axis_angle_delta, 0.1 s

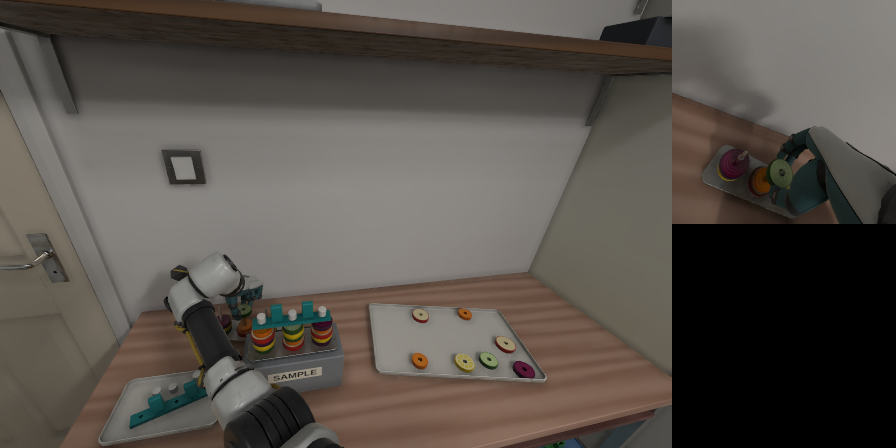R 693 -130 89, 0 1 -100, 78 -63 -1, 35, tips 15 22 124, 24 72 125, 6 72 125, -10 43 56, -22 42 51. Base. Camera 112 -50 622, 76 -48 -44, -52 -86 4

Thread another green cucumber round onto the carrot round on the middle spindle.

position: 0.0 0.1 -1.9; gripper: 2.0; thumb: 0.2 1.8 -0.4; index: -0.1 -1.1 -0.2; middle: 0.0 -1.0 -0.3; ring: 0.0 0.0 0.0; little: 0.0 0.0 0.0
base: 0.0 0.0 0.0
